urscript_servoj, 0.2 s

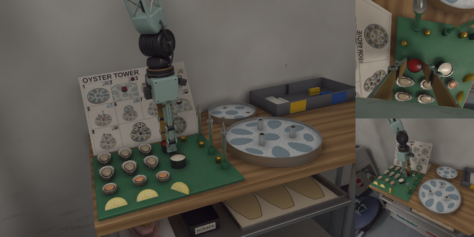R joints -36 50 112 0 18 36, 609 418 47, 0 0 -100, 0 -100 0, 58. Torso joints 222. Base. Camera 400 -472 505, 25 89 -38, 95 -31 -9
servoj([-0.6259, 0.8643, 1.9569, -0.0036, 0.3214, 0.6330])
rq_move(171)
set_torso([0.222])
set_base([0.000, 0.000, 0.0000])

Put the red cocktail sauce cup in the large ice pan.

rq_move(182)
